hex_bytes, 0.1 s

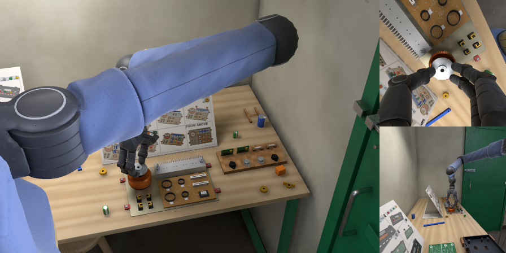R -178 1094 1084, 1 100 0, -45 1 -89, 33, tips 0 -28 176, 15 28 178, -15 28 178. Base. Camera 1180, 0 65 76, 100 1 0

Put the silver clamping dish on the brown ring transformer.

801803817800800800E11800800800800800800800800800800800800
